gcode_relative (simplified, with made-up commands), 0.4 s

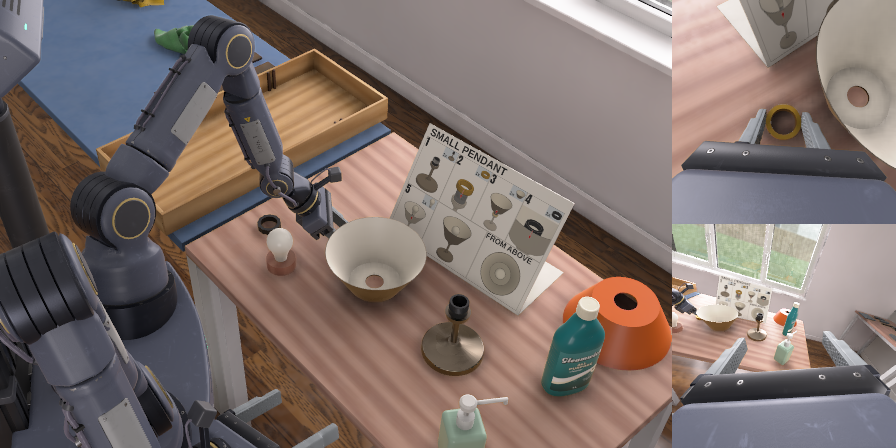R 293 -259 338, 86 47 -17, 50 -80 34, 110. L 495 371 19, 61 -9 -79, -15 -99 0, 50. Base. Camera 210 -896 1323, 15 70 -70, 98 -21 0

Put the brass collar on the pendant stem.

T2 G91 G1 X-0.7 Y1.6 Z5.0 A0.0 B0.1 C-0.3 S40.1
